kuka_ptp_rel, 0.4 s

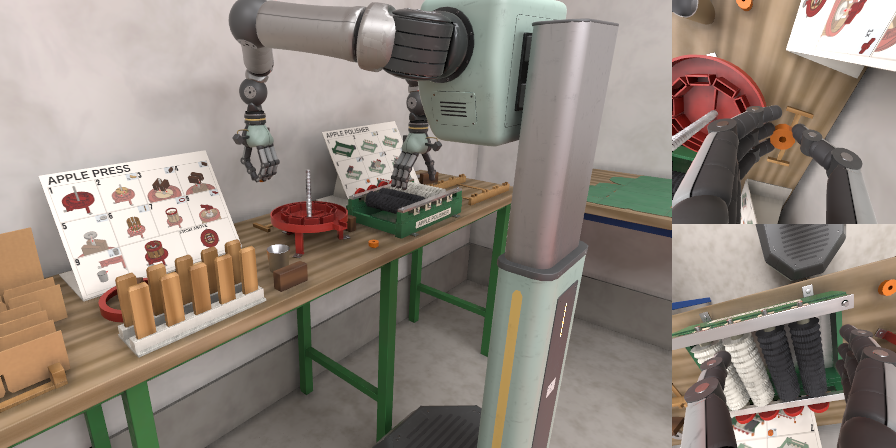R joints 98 45 -114 135 -73 -8 96, 360 -194 155, 0 0 -100, 16 99 0, 126, tips 0 -73 145, 23 70 147, 0 71 147, -23 71 147. L joints 102 23 -117 72 -72 17 -26, 634 200 194, -1 1 -100, 97 26 0, 19, tips 0 18 145, 23 -11 144, 0 -18 146, -23 -17 146. Torso joints 831. Base. Camera -423 929 499, 67 -66 -34, -70 -71 -1

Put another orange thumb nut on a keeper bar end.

R: PTP_REL {A1 -1.78, A2 -6.04, A3 0.86, A4 -1.53, A5 0.31, A6 -0.63, A7 -2.31}
R: GRIP(96.3)
R: SET_thumb({thumb_x 0.0, thumb_y 11.1, thumb_z 0.5})
R: SET_index({index_x 0.0, index_y -13.9, index_z 0.3})
R: SET_middle({middle_x 0.0, middle_y -14.0, middle_z 0.4})
R: SET_ring({ring_x 0.0, ring_y -13.7, ring_z 0.4})
L: GRIP(3.8)
